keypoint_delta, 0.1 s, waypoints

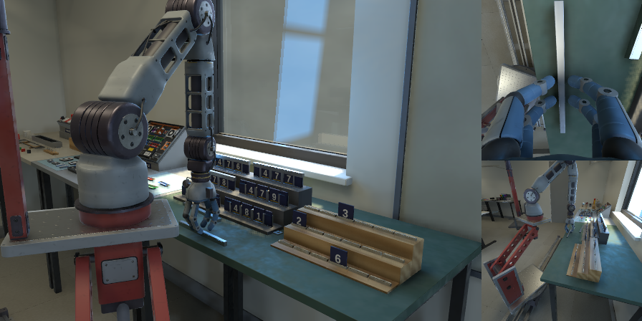R -124 487 1233, 0 100 0, 74 0 67, 19, tips 19 -18 147, 18 18 147, -18 18 146, -18 -17 147. Base. Camera 516, 0 22 98, 100 0 0

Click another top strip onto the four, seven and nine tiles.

R499509501503501502497501496i500499499m500499500r500500500 B500500500
